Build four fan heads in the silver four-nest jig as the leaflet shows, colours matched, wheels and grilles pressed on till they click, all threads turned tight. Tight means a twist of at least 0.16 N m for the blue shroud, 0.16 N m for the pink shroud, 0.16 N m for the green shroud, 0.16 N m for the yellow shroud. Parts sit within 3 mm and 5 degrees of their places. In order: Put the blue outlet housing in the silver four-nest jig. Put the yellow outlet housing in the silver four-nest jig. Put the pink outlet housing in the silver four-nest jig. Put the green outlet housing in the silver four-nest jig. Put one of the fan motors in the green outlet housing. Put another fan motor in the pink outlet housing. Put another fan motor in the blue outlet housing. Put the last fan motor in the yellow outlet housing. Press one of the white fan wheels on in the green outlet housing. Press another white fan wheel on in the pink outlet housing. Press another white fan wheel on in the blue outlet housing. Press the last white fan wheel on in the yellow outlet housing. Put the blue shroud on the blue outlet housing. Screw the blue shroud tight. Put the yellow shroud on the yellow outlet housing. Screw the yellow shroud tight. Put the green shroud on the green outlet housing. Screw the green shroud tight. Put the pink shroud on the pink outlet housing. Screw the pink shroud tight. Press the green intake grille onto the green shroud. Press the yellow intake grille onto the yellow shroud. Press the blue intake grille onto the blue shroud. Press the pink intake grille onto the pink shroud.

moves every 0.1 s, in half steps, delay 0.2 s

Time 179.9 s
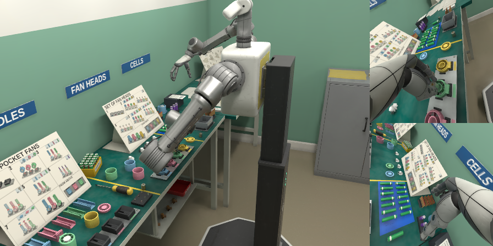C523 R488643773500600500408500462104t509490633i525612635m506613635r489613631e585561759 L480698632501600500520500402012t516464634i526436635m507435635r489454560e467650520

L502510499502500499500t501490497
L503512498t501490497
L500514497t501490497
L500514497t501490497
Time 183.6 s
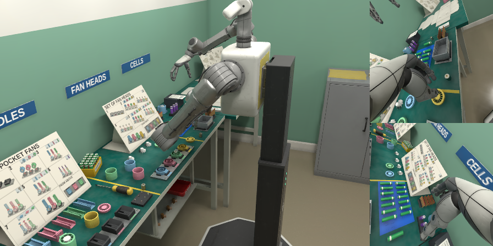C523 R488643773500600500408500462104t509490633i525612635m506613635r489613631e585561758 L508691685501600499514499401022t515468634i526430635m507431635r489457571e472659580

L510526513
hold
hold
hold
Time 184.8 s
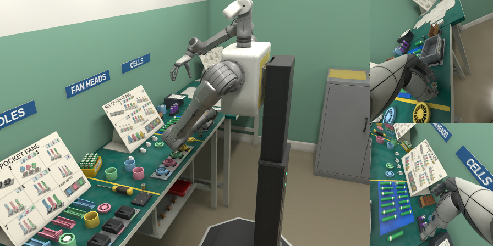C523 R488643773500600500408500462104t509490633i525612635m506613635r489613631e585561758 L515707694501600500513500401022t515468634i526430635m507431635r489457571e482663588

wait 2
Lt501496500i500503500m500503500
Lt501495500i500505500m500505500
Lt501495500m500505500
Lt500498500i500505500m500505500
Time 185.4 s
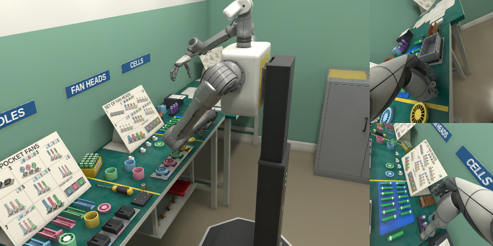C523 R488643773500600500408500462104t509490633i525612635m506613635r489613631e585561758 L515708694501600500513500401020t516468634i526431635m507431635r489457571e483664588

Lt500498499i499501499m500501499
Lt501493498i499502499m499502498r500500499
Lt501488497i499503499m499504498r500500497
Lt501488496i499505498r500500497
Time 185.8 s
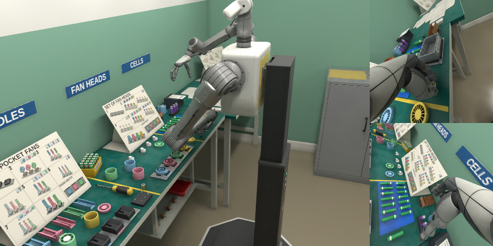C523 R488643773500600500408500462104t509490633i525612635m506613635r489613631e585561758 L515708694501600500513500401014t516466635i526435636m507435636r489457571e483664588

L500486497t501489497i499507498m500505498r500500497
L499464496t500490497m500506498r500500497e486486511
L491442479500496500500t500492497i499506498m500505498r500500497e474484500
L479428453498494501500t500493498i499505499m500503499r500499497
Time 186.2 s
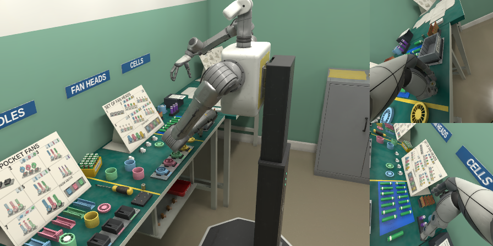C523 R488643773500600500408500462104t509490633i525612635m506613635r489613631e585561758 L515707694501600500513500401012t516463634i526434635m506435635r489457568e483664588

L463434425498492501500t500492498m500503499r500499497
L451450404500490500500t500490498m500504499r500499497
L444468391500490500500t500489497i499506498m500504498r500499497
L445480389498490501500t500489497m500505498e465490396
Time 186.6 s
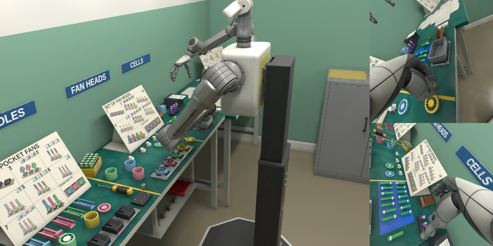C523 R488643773500600500408500462104t509490633i525612635m506613635r489613631e585561758 L510694685500600500517500401012t516464634i526435636m507436635r489456564e476661582

L445488389497490500500t500489497r500499499e469484390
L442494388497490500500t500489497r500499499e477482384
L442498386498490501500t500489497e483478377
L442500386498490501500t500489497e491468373
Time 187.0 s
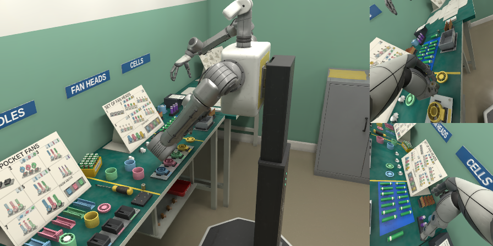C523 R488643773500600500408500462104t509490633i525612635m506613635r489613631e585561758 L498689662500600501525501403012t516463634i526435635m507436635r489454561e469660558

L442504386497490500500t500489497e500460372
L443508387497490500500t500489496e507454371
L445514389500490500500t500489496e515448375
L447520395500490500500t500489497e522444382
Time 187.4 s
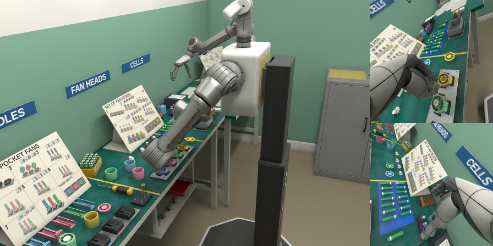C523 R488643773500600500408500462104t509490633i525612635m506613635r489613631e585561758 L485689637500600500532500405012t516463634i526435635m507436635r489454560e467654530

L457528415498492501500t499489497
L472538444t499489497
L487534470500498500500t499489497
L496516488t499489497
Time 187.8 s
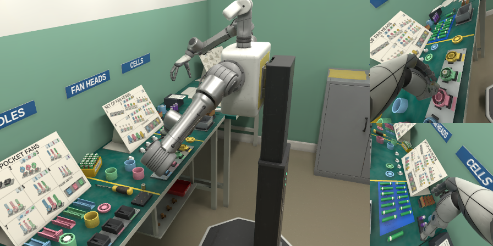C523 R488643773500600500408500462104t509490633i525612635m506613635r489613631e585561759 L473693616500600500538500408012t516463634i526435635m507436635r489454560e472643505

Lt499489497
Lt499489497
Lt499489497
L500502497t499489496
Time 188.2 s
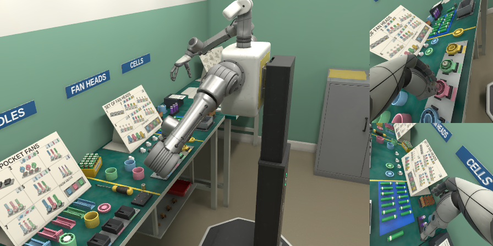C523 R488643773500600500408500462104t509490633i525612635m506613635r489613631e585561759 L471698612500600500539500408012t516463634i526435635m507436635r489454560e475642501

L500506500t499489496
L498510501t499489497
L499510498t499489497
L500510497503500500500t499489497
L502510499t499489497
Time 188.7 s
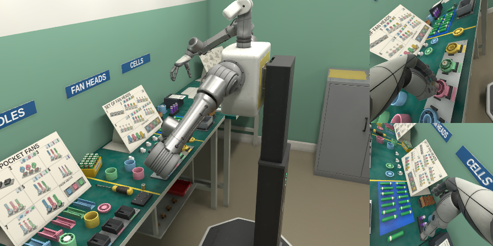C523 R488643773500600500408500462104t509490633i525612635m506613635r489613631e585561759 L471699613500600500539500408012t516463634i526435635m507436635r489454560e475643501

L502512499t499489497
L500514497t499489497
L500514497t499489497
L502512499t499489497
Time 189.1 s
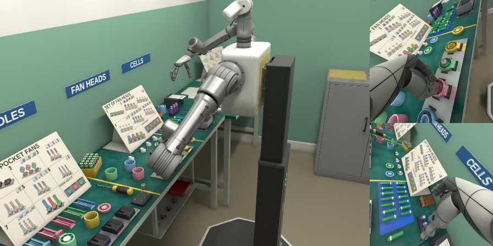C523 R488643773500600500408500462104t509490633i525612635m506613635r489613631e585561758 L471702613500600501539501408012t516463634i526435635m507436635r489454560e477644501

L502508499t499489496
Lt498489496
Lt498489496
Lt498489497m500504499
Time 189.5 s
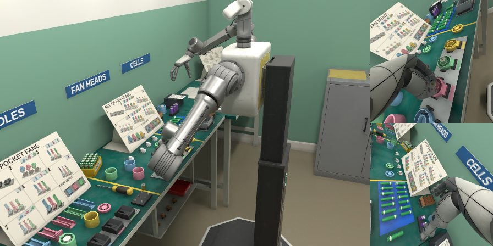C523 R488643773500600500408500462104t509490633i525612635m506613635r489613631e585561759 L471704613500600501539501408012t516464634i526435635m507436635r489454560e478645501

Lt498489497
Lt499494498i499503499m500502499
Lt500499500i500499500m500499500
Lt500501500
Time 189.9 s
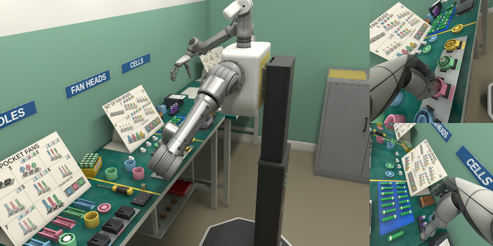C523 R488643773500600500408500462104t509490633i525612635m506613635r489613631e585561759 L471704613500600501539501408012t516464634i526435635m507436635r489454560e478645501

Li500499500m500499500
Lt500501500i500499500m500498501
Li500499500
Lt499503500i500497500m500496501
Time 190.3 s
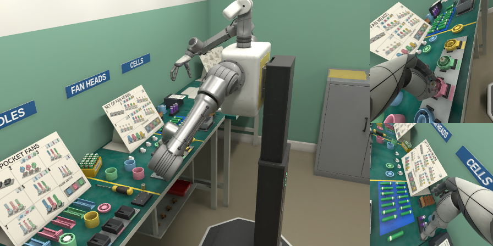C523 R488643773500600500408500462104t509490633i525612635m506613635r489613631e585561759 L471705613500600501539501408014t516465634i526433635m507436634r489454560e478645501

Lt499504500m500495501
Li500497500
Lt499505500m500496500
Li500497500
